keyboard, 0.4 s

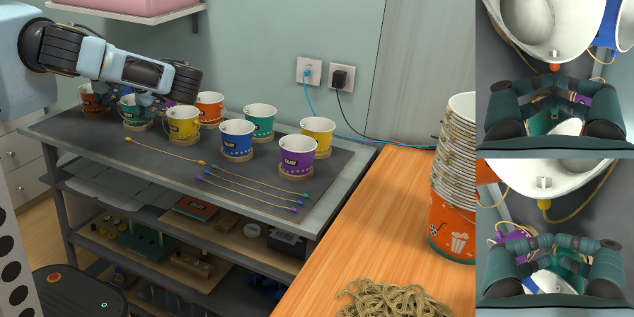R -271 636 1429, 15 86 49, -48 50 -73, 0, tips 19 -7 108, 19 7 108, -19 12 109, -19 -12 109. L -427 629 1518, 20 85 50, 46 -53 71, 0, tips 19 5 109, 19 -6 111, -19 -7 110, -19 7 110. Base. Camera 707, 0 50 87, 100 -1 0

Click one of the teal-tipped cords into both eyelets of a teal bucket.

L> d4 s2
